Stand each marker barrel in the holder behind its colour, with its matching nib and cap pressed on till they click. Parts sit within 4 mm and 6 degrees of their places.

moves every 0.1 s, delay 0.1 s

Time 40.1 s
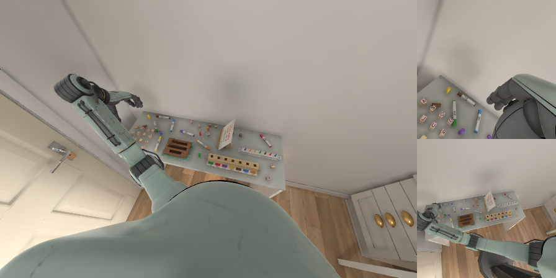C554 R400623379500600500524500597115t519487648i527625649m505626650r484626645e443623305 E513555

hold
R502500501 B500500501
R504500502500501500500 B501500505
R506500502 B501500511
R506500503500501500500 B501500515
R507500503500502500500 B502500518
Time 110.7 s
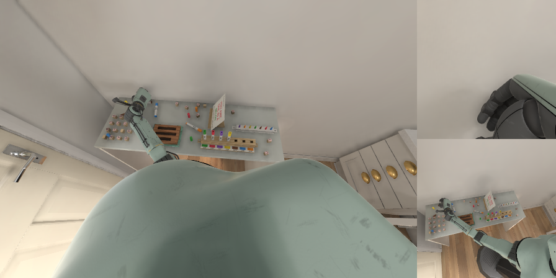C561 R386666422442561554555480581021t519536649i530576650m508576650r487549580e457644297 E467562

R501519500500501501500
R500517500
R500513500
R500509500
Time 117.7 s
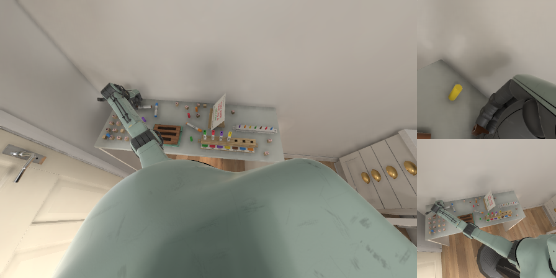C561 R383674410498600500500500600009t519541648i530568650m508569650r487550569e442622313 E467562

R510465489500500507500
R514467487499501508500m500491496
R518469484499501508500t503520494i498490496
R521470481500500508500
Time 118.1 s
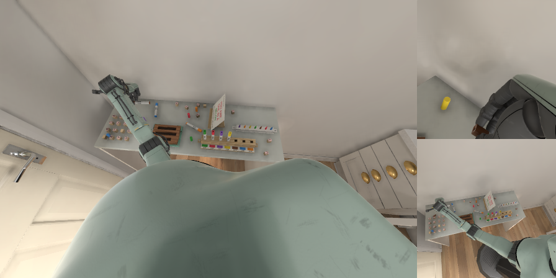C561 R387658406487599501501499600009t519541648i530568650m508569650r486552568e448629310 E467562

R526471479500500509500
R530473477499500509500
R536475476499500510500
R540476474499500510500
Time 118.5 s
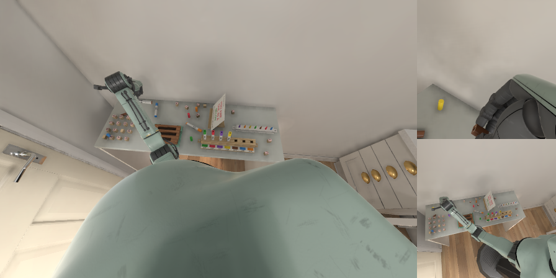C561 R397645397473596502502498600009t519541649i530568650m509569650r486552568e456638305 E467562

R545477472499500510500
R548479471500500510500
R550482471500500510500
R551484472499500510500
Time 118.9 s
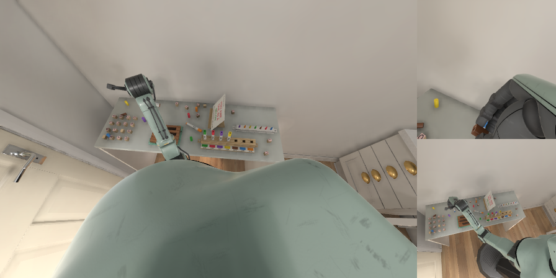C561 R415635385459591504503497600009t519541649i530568650m509569650r486552568e469647298 E467562

R553486473499500510500
R554488474499500510500
R553490475499500510500
R552492476499500510500
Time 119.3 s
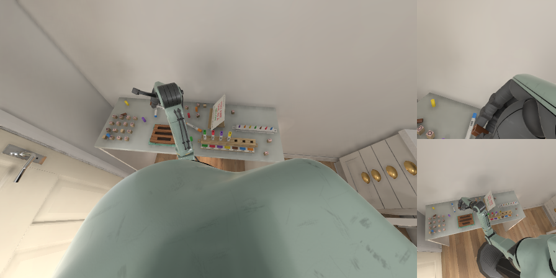C561 R437628372445583505504497600009t519541649i530568650m509569650r486552568e483654291 E467562

R550493477499500509500
R547495479499500508500
R545496481500500508500
R545497483500500508500
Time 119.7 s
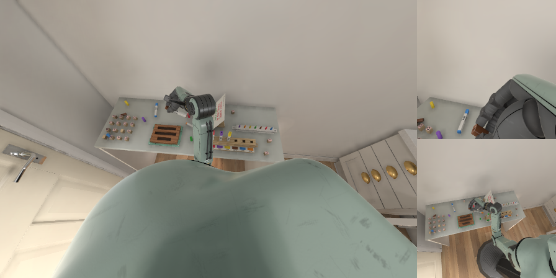C561 R459625362434575505505498600009t519541649i530568650m509569650r486552568e495657282 E467562

R546498483500500508500
R546498483500500509500
R546500484499500509500t502519493
R547501485499500509500
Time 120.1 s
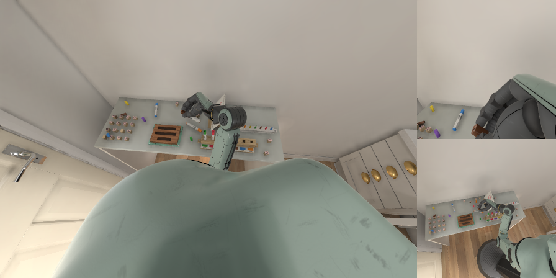C561 R478623354425566506505497600009t519541649i530568650m509569650r486552568e503659274 E467562

R548502485500500509500
R550503485500500510500
R553505485500500511500
R556507486500500512500
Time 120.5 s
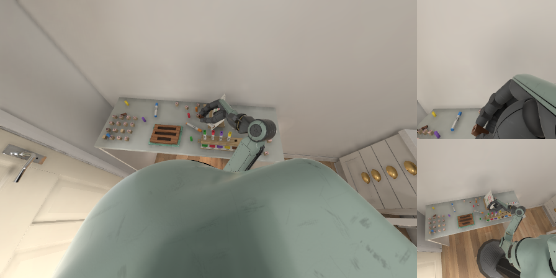C561 R495623348418556507506497600009t519541648i530568650m509569649r486552568e510660269 E467562

R558510488500500513500
R558513490500500514500
R555517494500501515500
R550522498500501516500
